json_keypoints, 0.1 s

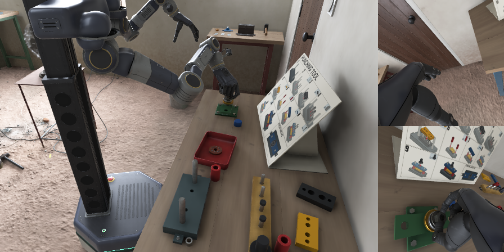R 562 -40 891, 0 0 -100, 54 -84 0, 8, tips 18 30 107, 19 62 108, 7 45 63, -10 43 56, -22 42 51. L 425 337 1052, 0 0 -100, -100 0 0, 96, tips 15 12 123, 21 -106 124, 4 -106 125, -13 -107 122, -28 -104 102. Base. Camera 227 -1031 1425, 13 82 -55, 99 -15 0
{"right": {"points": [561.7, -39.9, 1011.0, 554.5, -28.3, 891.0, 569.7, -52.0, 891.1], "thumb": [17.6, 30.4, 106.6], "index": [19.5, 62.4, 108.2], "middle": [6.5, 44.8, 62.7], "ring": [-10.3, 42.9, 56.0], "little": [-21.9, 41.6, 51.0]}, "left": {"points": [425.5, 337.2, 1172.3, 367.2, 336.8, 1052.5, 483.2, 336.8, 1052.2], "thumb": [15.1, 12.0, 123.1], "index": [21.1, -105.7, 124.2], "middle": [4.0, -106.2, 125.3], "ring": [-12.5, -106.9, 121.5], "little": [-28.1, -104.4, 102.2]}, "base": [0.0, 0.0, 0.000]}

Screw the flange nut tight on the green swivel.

{"right": {"points": [562.9, -38.8, 1011.5, 554.5, -27.4, 891.5, 571.2, -50.1, 891.5], "thumb": [16.0, 29.4, 106.6], "index": [20.9, 63.4, 108.2], "middle": [6.5, 44.3, 63.1], "ring": [-10.3, 41.8, 56.0], "little": [-21.2, 40.7, 51.7]}, "left": {"points": [425.5, 337.5, 1172.2, 367.2, 337.3, 1052.4, 483.2, 337.3, 1052.0]}, "base": [0.2, 0.0, 0.000]}
